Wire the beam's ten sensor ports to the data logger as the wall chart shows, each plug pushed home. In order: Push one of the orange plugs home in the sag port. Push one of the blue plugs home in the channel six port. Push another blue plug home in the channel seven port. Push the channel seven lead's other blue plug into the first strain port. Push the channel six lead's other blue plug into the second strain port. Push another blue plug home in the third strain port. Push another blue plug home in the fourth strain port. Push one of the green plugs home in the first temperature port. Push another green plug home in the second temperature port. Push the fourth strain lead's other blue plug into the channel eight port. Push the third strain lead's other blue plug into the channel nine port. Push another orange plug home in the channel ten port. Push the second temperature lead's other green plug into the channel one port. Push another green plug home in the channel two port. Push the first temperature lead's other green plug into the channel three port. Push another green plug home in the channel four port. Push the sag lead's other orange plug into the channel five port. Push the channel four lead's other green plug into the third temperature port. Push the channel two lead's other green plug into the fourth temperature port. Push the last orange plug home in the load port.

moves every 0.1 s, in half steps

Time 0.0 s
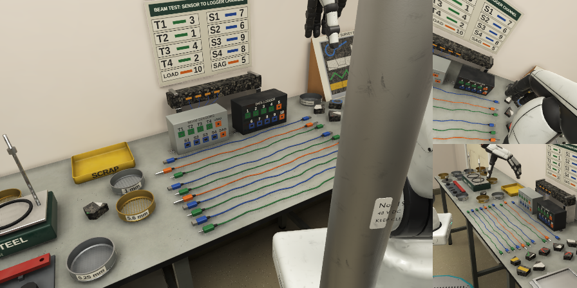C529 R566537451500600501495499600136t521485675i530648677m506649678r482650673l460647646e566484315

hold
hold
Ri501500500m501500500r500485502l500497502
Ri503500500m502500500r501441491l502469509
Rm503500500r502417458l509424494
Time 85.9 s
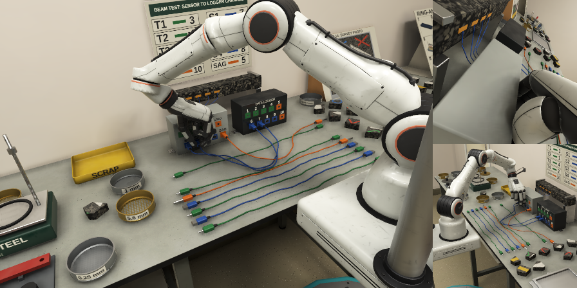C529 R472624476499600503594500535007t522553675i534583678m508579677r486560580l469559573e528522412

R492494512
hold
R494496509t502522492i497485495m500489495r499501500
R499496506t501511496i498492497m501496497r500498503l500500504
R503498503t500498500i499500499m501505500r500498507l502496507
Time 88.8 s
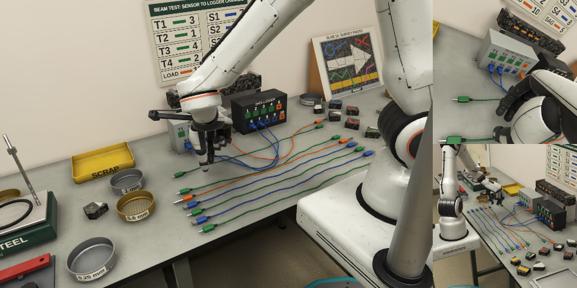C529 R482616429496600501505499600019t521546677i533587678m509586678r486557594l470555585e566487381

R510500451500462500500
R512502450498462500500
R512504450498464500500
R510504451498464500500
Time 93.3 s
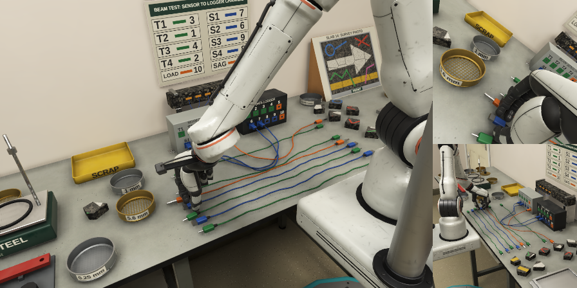C529 R472630403497600499457500590016t522548677i534584678m509584678r486557594l470555585e562488376

Ri500494500m500495500
Rt499502500i500494500m500495500
Rt500506499i500497499m500498499
Rt501517495i499493497m500494497r500500496l500501497
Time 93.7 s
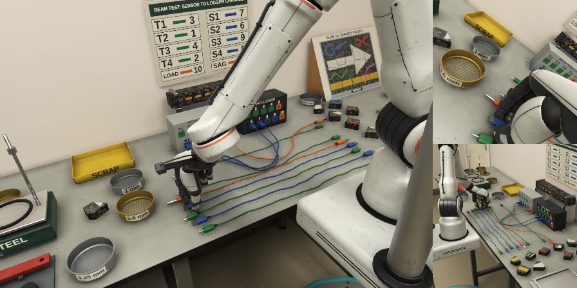C529 R472629403497600498457500590012t522548677i534580678m509582678r486557594l470555584e562488376

Rt503528490i497489495m499490495l501501496
Rt503530488i497487495m499488494r500500496l501501496
R502500502t503530489i497486495m499487494r500500496l501501496
R502496502r500500496
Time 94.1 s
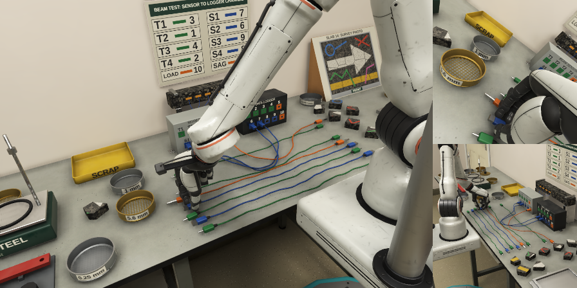C529 R472630403497600499457500590009t522551676i533580678m509581677r486557588l470557579e562488376

R503486503i497485494r500501496l500501497
R503474503500502500500r500501496l500501497
R507464513500510500500
R511460530500522500500r499501496l500501497
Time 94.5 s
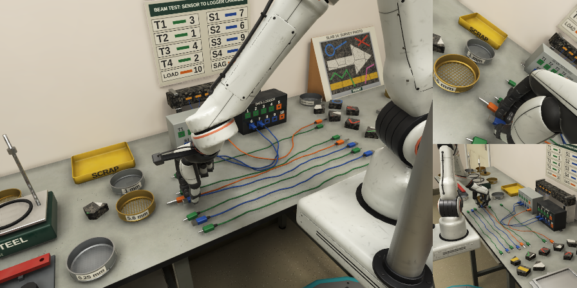C529 R473623405497600499462500592009t522551676i533580678m509581677r486558583l470558575e565486376

R513464542500530500500
R512470547500534500500
R512476548500536500500r500502498l500501499
R512484548500534500500
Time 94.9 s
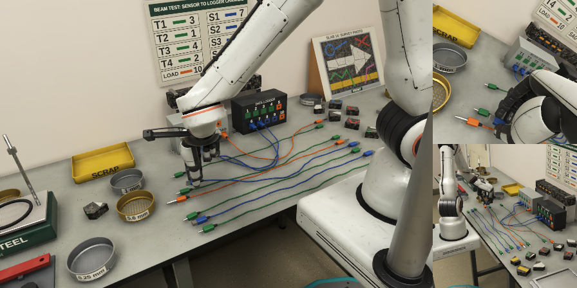C529 R475618416496600499487500599009t522551676i533580678m509581677r486560580l469560573e566486378

R515488550500536500500
R515490550502536500500
R513492550502536498500
R513492550502534498500
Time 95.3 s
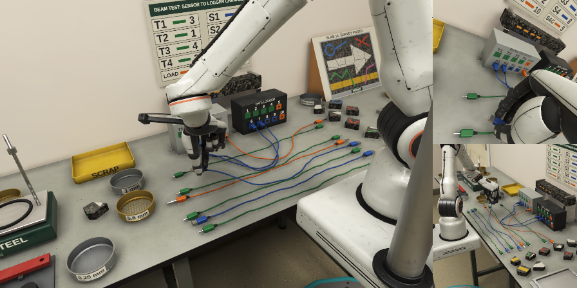C529 R478616427496600500514501599009t522551676i533580678m509581677r486560580l469560573e562488380

R513496550502534500500
R513496552502536500500
R513498552500536500500
R513498552500536500500
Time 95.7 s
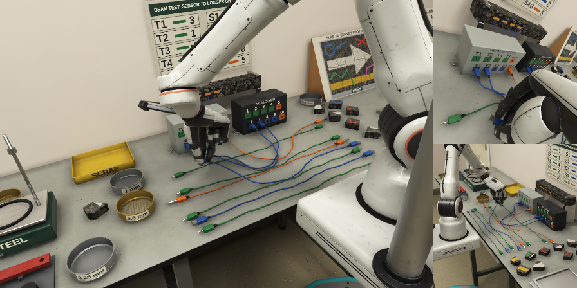C529 R480615438496600501540501592009t522551676i533580678m509581677r486560580l469560573e557490384

R515500552502536500500
R515500552502534500500
R515500550502534500500
R513500550500536500500
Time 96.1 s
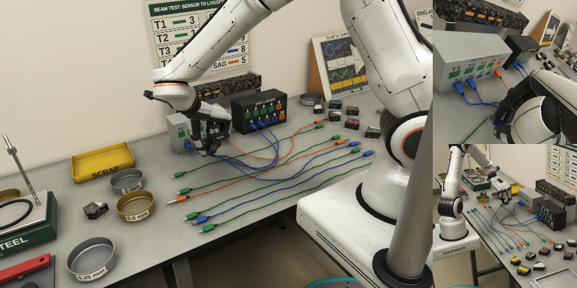C529 R483615450497600502563500577009t521551676i533580678m509581677r486560580l469560573e551494390

R513500552500536500500
R513500552502534500500
R513502552502534500500
R513504552500534500500
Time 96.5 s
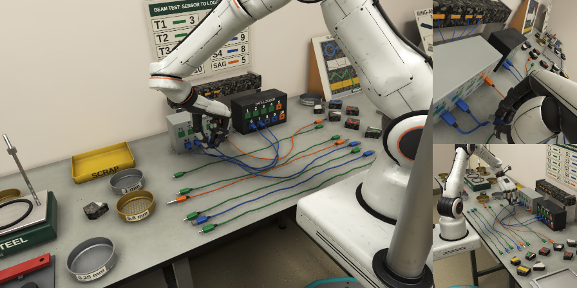C529 R485616462497600503582500558009t521551676i533580678m509581677r486560580l469560573e545499397

R512510548500532500500
R508518545500526500500
R502526538502518500500
R498528529502510500500
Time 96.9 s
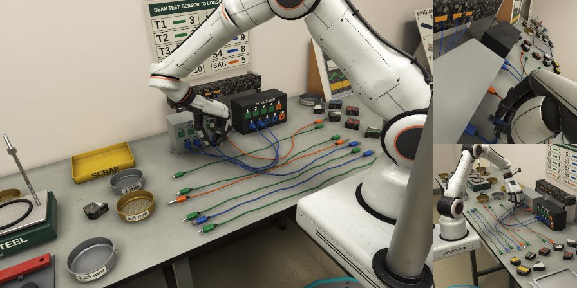C529 R486621471498600503591500542009t521551676i533580678m509581677r486560580l469560573e539506405

R497522517
hold
R502500500
hold
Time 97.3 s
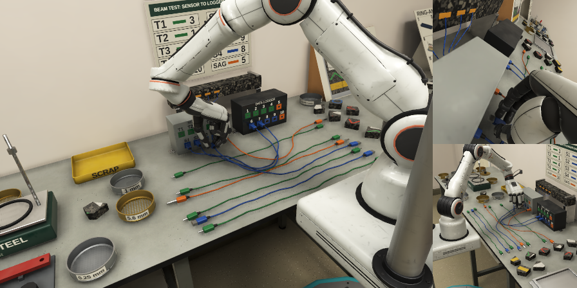C529 R485623473498600504591500542009t521551676i533580678m509581677r486560580l469560573e538509407

hold
hold
hold
R502496498
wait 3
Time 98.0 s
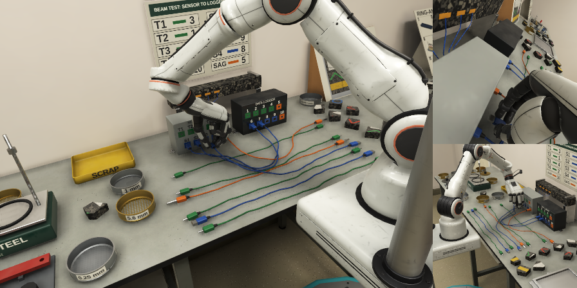C529 R485623472498600504591500542009t521551676i533580678m509581677r486560580l469560573e538509407

R495498513498500502500
R490500529
R492500528
R494498518
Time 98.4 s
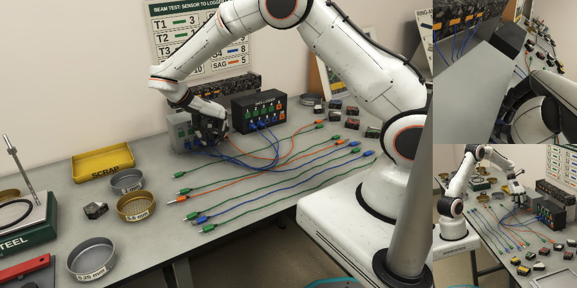C529 R483623477498600503591501542009t521551676i533580678m509581677r486560580l469560573e536511410

R496496511
R498498509
R499498506
R499498506
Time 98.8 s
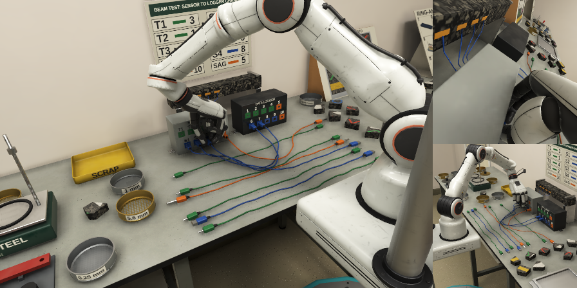C529 R482623479498600503591501542009t521551676i533580678m509581677r486560580l469560573e535513411

R499498506
R499498506
hold
R500496502500500502500
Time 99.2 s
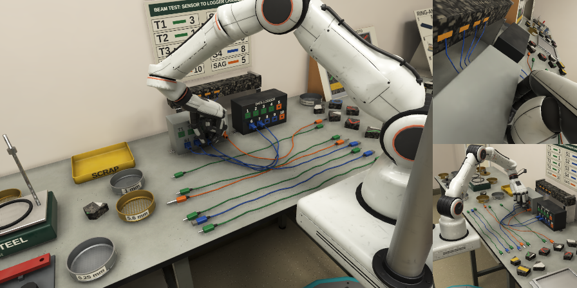C529 R482623480498600503591501542009t521551676i533580678m509581677r486560580l469560573e535513411

hold
hold
R498498502502506500500
R497498505502510500500
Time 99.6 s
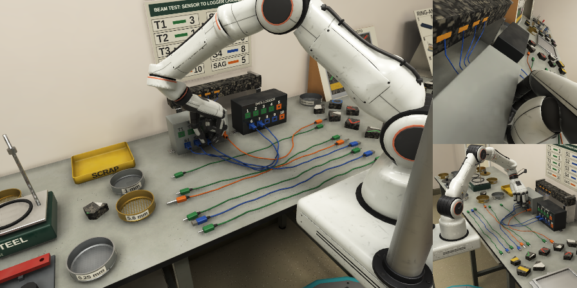C529 R481623480497600503592501540009t521551676i533580678m509581677r486560580l469560573e535514412

R497498507500508502500
R497496507500506502500
Rt505529489i498486495m499486494r499501499
hold
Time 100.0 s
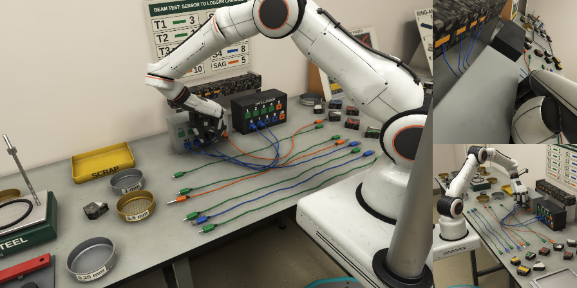C529 R481623481498600503594501535009t521551676i533580678m509581678r485561579l469560573e534516413

hold
Rt502515496i499493498m499493497
Rt499500500i499500500m500499500r501500500
Rt500499500i499501500m500501500
Rt500499500i500502500m500502500
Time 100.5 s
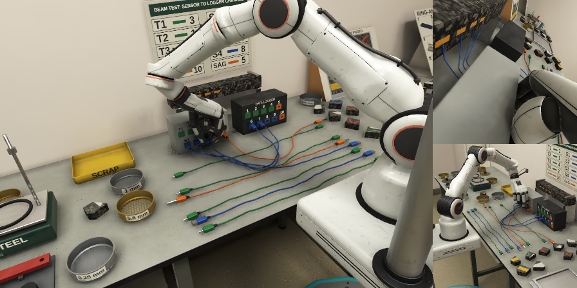C529 R481623481497600503594501535012t520549677i533582679m509583678r486561579l469560572e534516413

R500498502t501498499m500502499
Rt501498500i500501500r499500500
Rt501498500
Ri500501499
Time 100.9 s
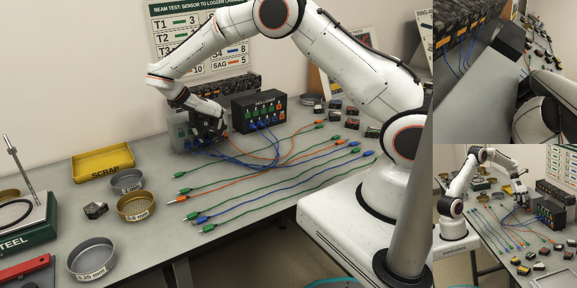C529 R481623481497600504594501535014t520549676i533583678m509585677r486560580l469560572e534516413

R501500496
R505504487t502497500
R506506482500498500500t501497501i500501500
Rt499499501i501501500r500497514l501496512
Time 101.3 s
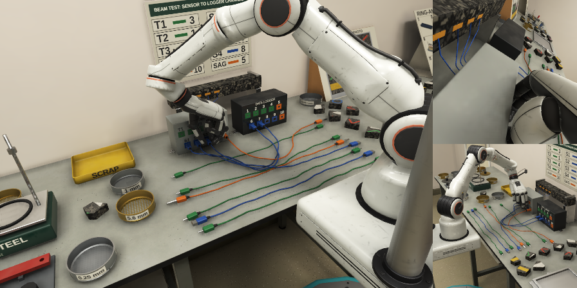C529 R481624479497600504593501536014t523550676i533584678m509585677r486560580l469559573e534514412

Rt499503500i500498500m500498500r500497512l502496510
Rt500507498i500496499m500496499r500500504l501499504
Rr500500496l501501496
Rt500512496i499493497m500495497r500500496
